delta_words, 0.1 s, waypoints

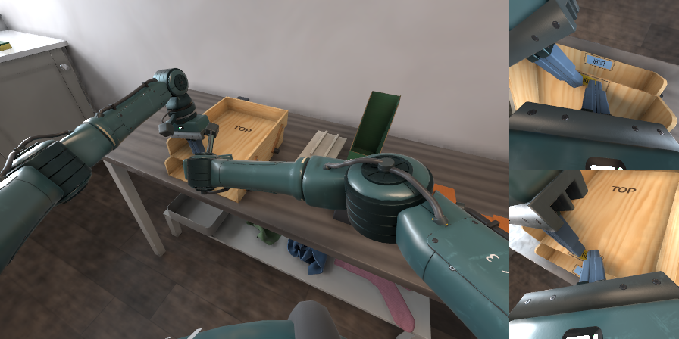R -116 423 497, -10 59 80, 99 -2 14, 0. L -149 418 516, 21 97 -11, -87 24 43, 0. Base. Head 12 42. Camera 499, 0 67 74, 100 0 0

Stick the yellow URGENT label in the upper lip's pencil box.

R down 5 tipaway 0 L right 0 tipaway 0 open 1 B500500500 E496500
